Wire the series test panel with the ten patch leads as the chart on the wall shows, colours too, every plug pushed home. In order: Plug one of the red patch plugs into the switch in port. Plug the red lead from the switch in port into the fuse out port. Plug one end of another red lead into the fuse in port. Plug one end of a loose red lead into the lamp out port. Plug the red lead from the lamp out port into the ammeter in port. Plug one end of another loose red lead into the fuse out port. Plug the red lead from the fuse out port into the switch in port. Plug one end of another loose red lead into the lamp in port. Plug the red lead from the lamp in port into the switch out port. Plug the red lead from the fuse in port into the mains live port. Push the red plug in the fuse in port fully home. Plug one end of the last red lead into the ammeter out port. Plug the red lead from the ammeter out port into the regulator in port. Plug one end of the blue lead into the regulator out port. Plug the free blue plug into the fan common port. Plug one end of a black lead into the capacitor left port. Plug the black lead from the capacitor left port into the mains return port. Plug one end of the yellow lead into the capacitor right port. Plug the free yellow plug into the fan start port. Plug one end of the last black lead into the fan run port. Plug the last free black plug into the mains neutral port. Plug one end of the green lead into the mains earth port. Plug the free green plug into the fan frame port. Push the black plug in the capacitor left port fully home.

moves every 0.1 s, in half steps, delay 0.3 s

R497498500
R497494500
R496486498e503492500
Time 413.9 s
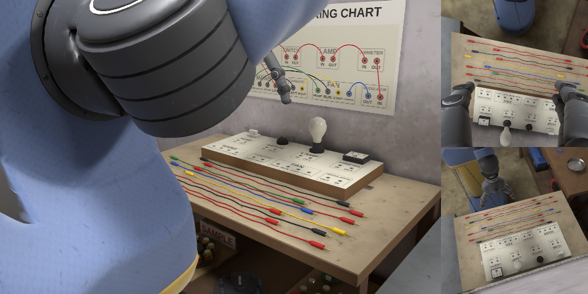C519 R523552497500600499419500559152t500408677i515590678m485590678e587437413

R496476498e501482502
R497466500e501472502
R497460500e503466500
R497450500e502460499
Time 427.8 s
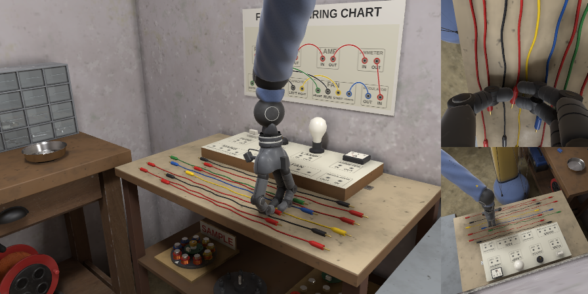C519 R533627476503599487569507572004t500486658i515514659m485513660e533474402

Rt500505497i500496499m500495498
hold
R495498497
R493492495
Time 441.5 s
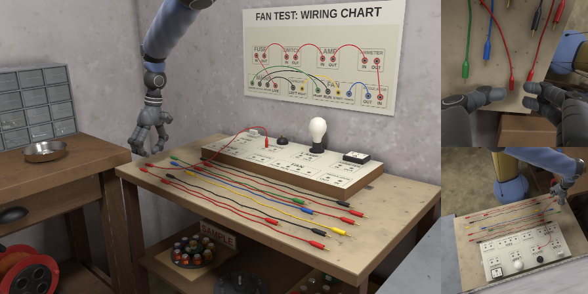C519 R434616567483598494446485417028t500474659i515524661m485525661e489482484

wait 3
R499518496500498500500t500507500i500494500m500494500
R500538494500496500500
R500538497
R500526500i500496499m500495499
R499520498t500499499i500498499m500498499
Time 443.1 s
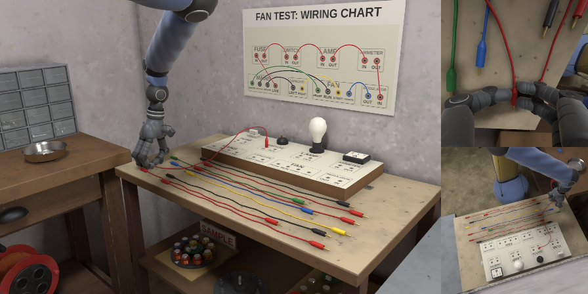C519 R435627567483598494448485416008t500484657i515515659m485515660e487489484

Rt500498501i500496500m500501500
R496502498i500495500
Rt500502499i500498498m500497498
Ri500498499m500496499
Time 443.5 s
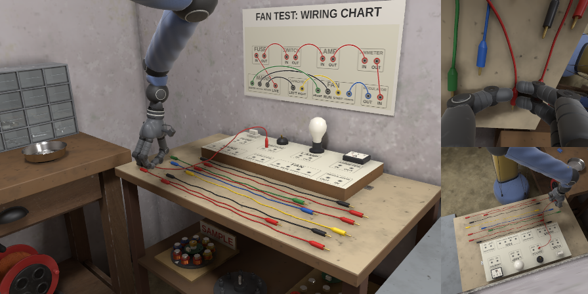C519 R435627567483598494448486416004t500486658i515512660m485513661e487489484

hold
hold
R496494498t500503499i500498499m500496499
R496486498
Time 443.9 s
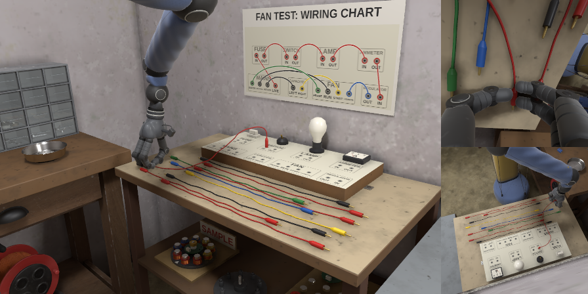C519 R435627567483598494448485416003t500486657i515510660m485513660e486489484

R496476498t500504498i500497498m500496498
R500464500500502500500t500505498m500495498
R507452502502518506500i500496498
R515446503506536513500t500506497m500494497
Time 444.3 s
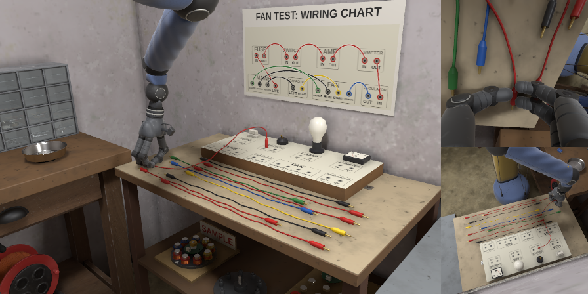C519 R434625567483598494448485416003t500485658i515510660m485512660e487488484

R526454507510550521500i500495498e566512426
R532464507511558525500t500507496m500493497
R533472509510562528500
R535478510512564529500
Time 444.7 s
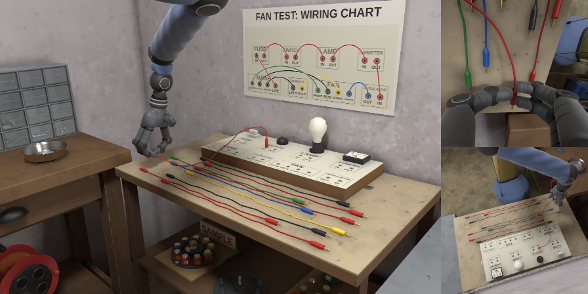C519 R438614568474597503430483431003t500486658i515510659m485512660e498487473

R535482510510564531500t500509495i500494497m500492496
R533484509509562532500
R533486509507562533500
R536488509508562535500t500510494i500493496m500490495
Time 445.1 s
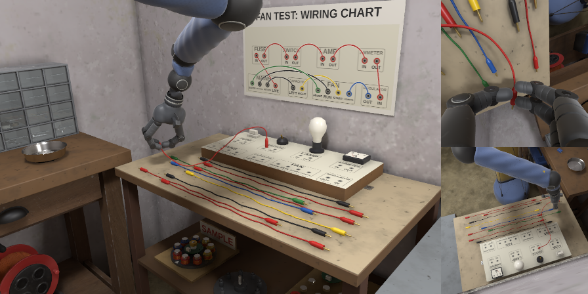C519 R445610571463590522411472463002t500486658i515509660m485512661e509494456

R535488510507562536500e514562405
R536488509505560537500e506560414
R535488510508558538500t500512493i500492495m500489494e499564418
R536490512507560539500e493566420
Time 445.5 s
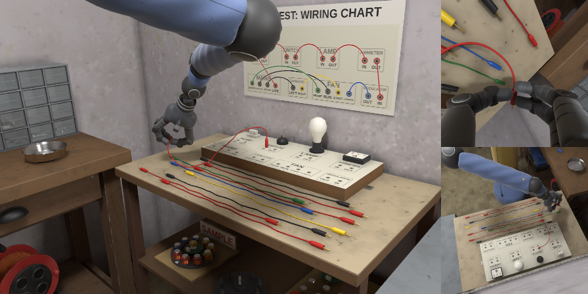C519 R453606573458579545413451505002t500486659i515509660m485512661e515508435

R536488512506560542500e487566425
R537488510509558542500t500513492i500491495m500488494e481566430
R539490512509556542500e476564437
R537490513510554543500t500514491i500490494m500487493e471566444
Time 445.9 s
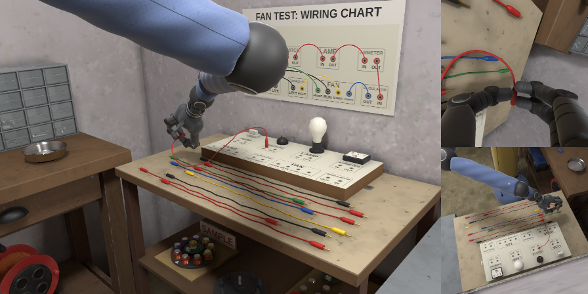C519 R463603577463564568446426540002t500486659i515509660m485512661e515523414

R539490512510554543500e466566450
R540490513510554546500e462566458
R543488516513554547500t500515490i500489493m500486492
R544490515515552545500
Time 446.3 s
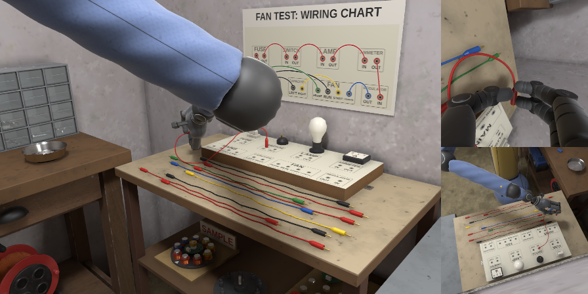C519 R472600580476550583492413549002t500486659i515509660m485512661e510536402

R544490515516550547500
R544492518519550547500t500517489i500488492m500485491
R548492520520550549500e435568500
R548492520521548547500e432564510
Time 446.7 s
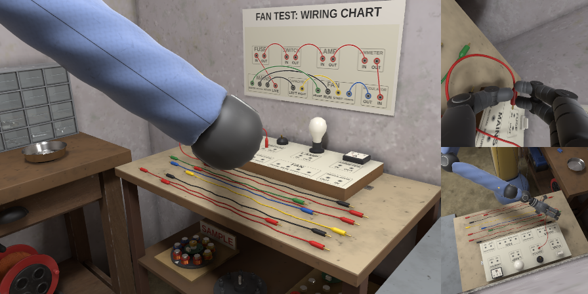C519 R482598584492538592535415538002t500486659i515509660m485512661e503546397

R552494522523548546500e423566517
R553496523526548546500i500487492m500484491e417568528
R553498523529546547500e413562539
R556502523530546545500e407558552
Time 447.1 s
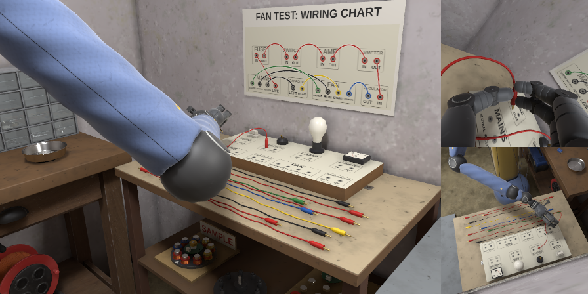C519 R496596589517525595577436503002t500487659i515509660m485512661e486563397

R557508525533546543500e402552564
R556514526533542540500
R546522521528536534500
R536524514525528526500
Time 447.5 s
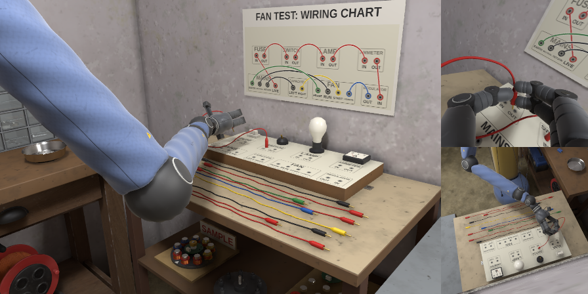C519 R510596595541515590589470465001t500486659i515509660m485512661e468575407

R521526509517520517500
R509524505509512511500
R503516503505506506500
R498508501t500516490i500488493m500485492
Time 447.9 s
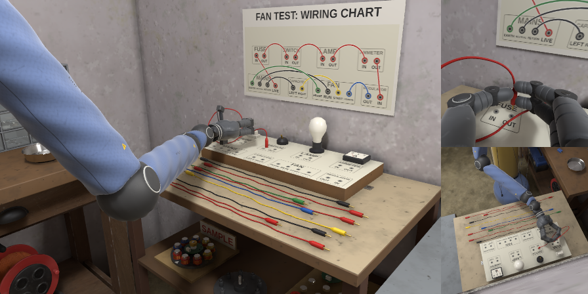C519 R519600598555510583584495446001t500487659i515509660m485512661e455580417

R496502501502502499500t500513492i500491495m500487494
hold
hold
R497498500i500490494
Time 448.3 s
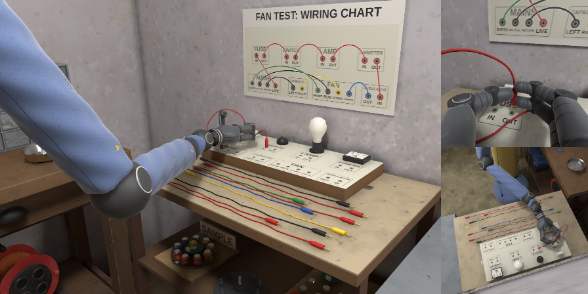C519 R520604599557509581582500442001t500487659i515509660m485512661e450581421

hold
hold
hold
hold
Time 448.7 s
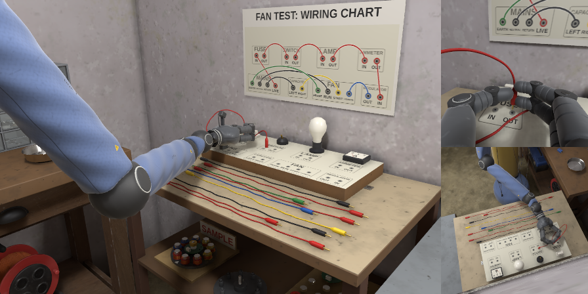C519 R520604599558509581582500442001t500486659i515509660m485512661e450581422

hold
R496498498496500501500
R494500500492500499500e511494501
R494504500
R498506501
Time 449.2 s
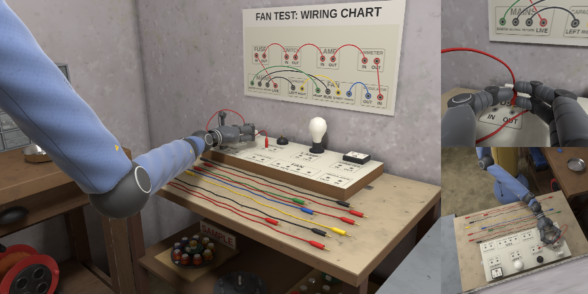C519 R520605599558510581581499442001t500486659i515509660m485512661e450581421

R500506503
R501502504
R500502503
R500502503
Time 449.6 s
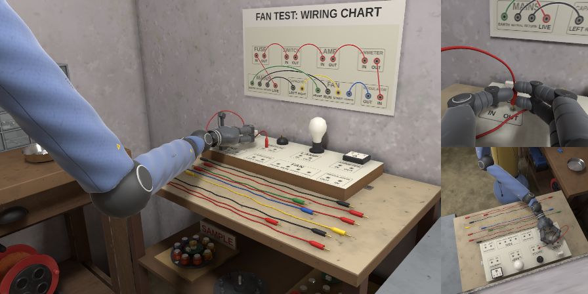C519 R520606599558512581582497442001t500486659i515509660m485512661e451580422

R498502501
R497500500
R496502498
R496504498
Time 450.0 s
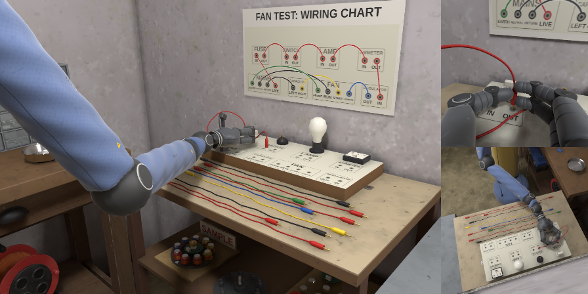C519 R521607600558512581582497442001t500486659i515509660m485512661e451580423

hold
Rt500514491m500486493
Rt500516490i500488493m500485492
Rt500517489i500487492m500484491
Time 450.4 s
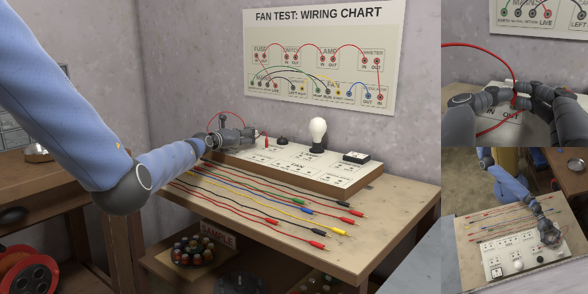C519 R520608600558512581582497442001t500486659i515509660m485512661e450580423

Rt500518488m500483490
Ri500486491
R497500500
R497504500
R497508500
R497512500
R497512500
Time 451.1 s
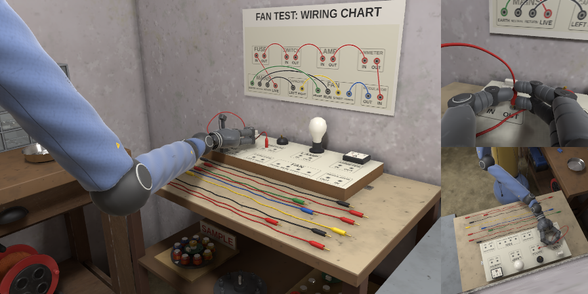C519 R520608600558512581582497442001t500487659i515509660m485512661e450580423

R496514498
R497518497
R497518497
R496518498
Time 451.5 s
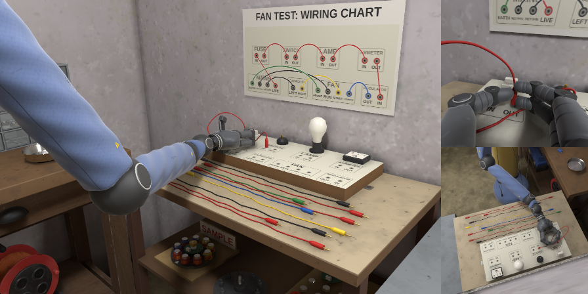C519 R520610600558511581582497442001t500487659i515509660m485512661e450580424

R496514498
hold
R497506497
R497500497
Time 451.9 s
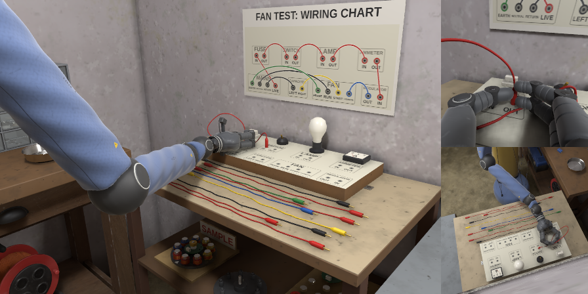C519 R520611600558511581581497442001t500487659i515509660m485512661e449580425

Re507496499
hold
hold
R496500498
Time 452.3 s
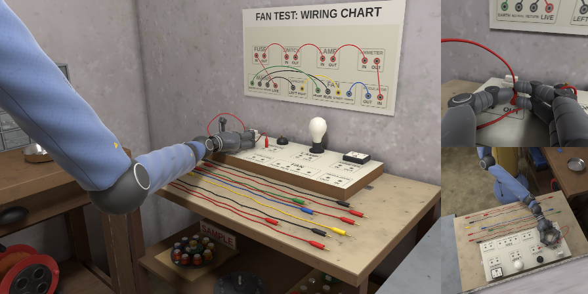C519 R520611600558512581582497442001t500487659i515509660m485512661e450580424

hold
Rt500512491i500492494m500488493
Rt500502497i500502498m500498497
Rt500495499i500509500m500505499
Rt500493500i500510500m500506499
Rt500493501i500509501m500507500
Rt500497500i500504500m500506500
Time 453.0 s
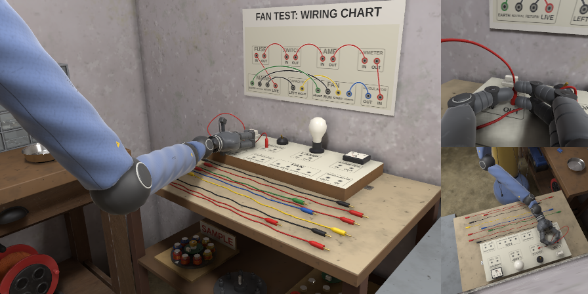C519 R520611600558512581582497442002t500486659i515510660m485512661e450580424

Ri500501500m500505500
Rm500504500
Ri500499500
Rm500503501
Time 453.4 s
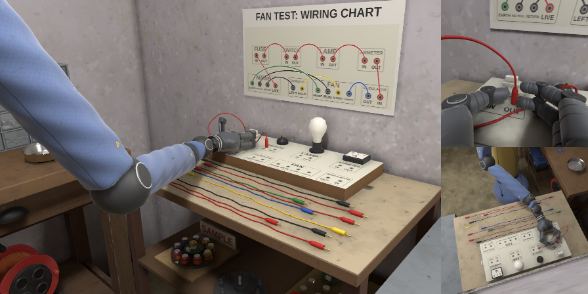C519 R520611600558512581582497442016t500480659i515519660m485518659e450580424

R499498498m500502501
hold
R497498497m500501501
R492498491m500501502
R486494480
R476486468m500500501
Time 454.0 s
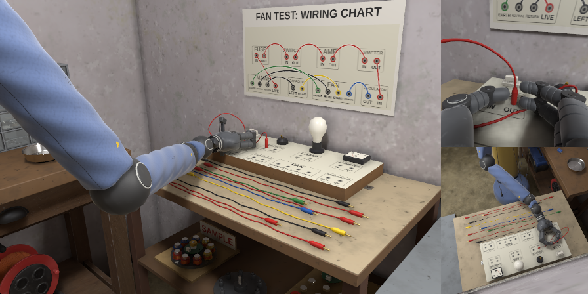C519 R520611599558512581582497442016t500480658i515518660m485520660e450580424

R468474459498500501500t500495500i500505500m500504500
R466452456489500509500t500494500i500507500m500505499e512510446
R470432455480498514500t500496500i500504500m500502499e529502444
R487430453481488503500t500496500i500504500m500503499e551490436
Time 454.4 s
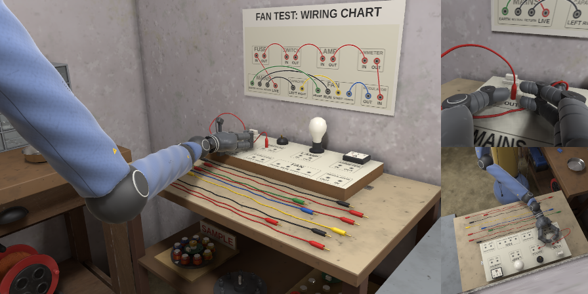C519 R516609593558513581582497442018t500479658i515518660m485521661e449583416

R507440452485476489500e571478422
R526456447487466482500e580470412
R538470442488458479500
R544478440486456478500i500501500
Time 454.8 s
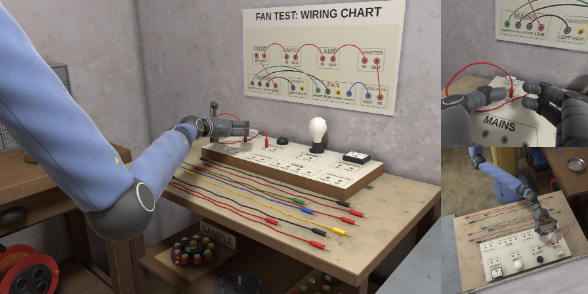C519 R513596582551525583586491450028t500474658i515524660m485525660e459581400

R549482438485454476500
R553490435484452474500e617406428
R556496430482450473500e615394438
R562498422481446471500e609388450
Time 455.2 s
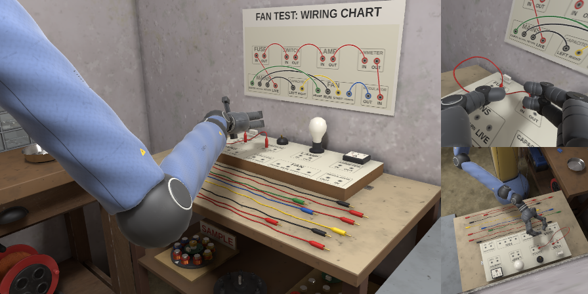C519 R520592571531526591593474475030t500473658i515525660m485526660e474574385

R562500419481446471500e598388465
R564502418480446470500
R561504420480446470500
R561504420481446469500
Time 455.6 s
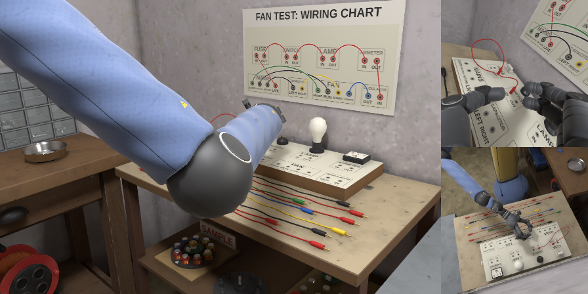C519 R534592553500536593585451519031t500473658i515526660m485526660e502547369

R558504420481448469500
R555504420480450470500
R552506422480452470500
R548506426479452468500
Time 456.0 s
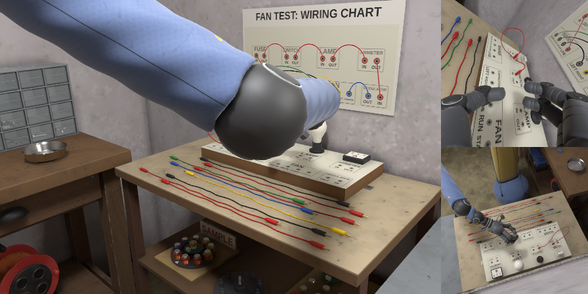C519 R545595538479549585561439550031t500473658i515526660m485526660e513531368

R546506427479452468500
R543506427477452467500
R540508427476452465500
R540508427475452464500
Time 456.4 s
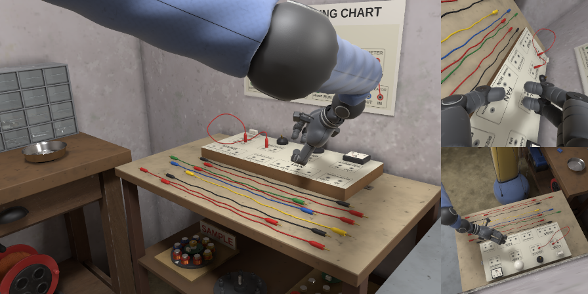C519 R556598521465566567523437574031t500473658i515526660m485526660e523513374

R539510428472452461500e521438566
R536514428471452459500e517442554
R532516432470452458500
R527520436470456458500
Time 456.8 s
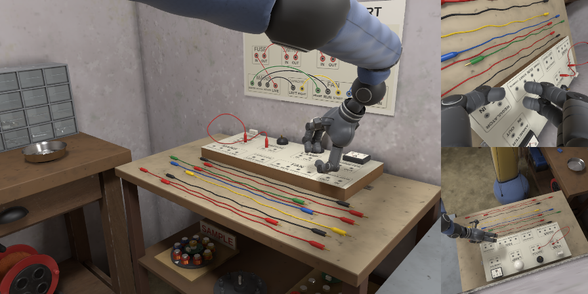C519 R567603502467586539473452583031t500473658i515526660m485526660e530496385

R520522449473464465500
R515524462478472471500
R509524477485480479500
R504520486491488486500
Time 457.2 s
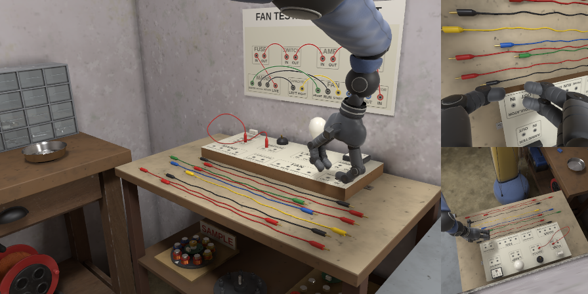C519 R574609488485598513437481575031t500473658i515526660m485526660e532488388

R499512493495494494500
R497506497497498497500
R497502500
hold
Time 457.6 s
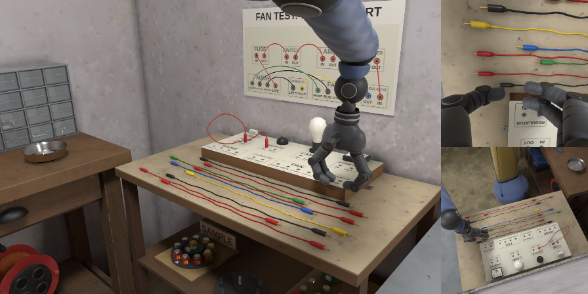C519 R576614484495600505428493569031t500473658i515526660m485526660e532488390

hold
hold
hold
hold
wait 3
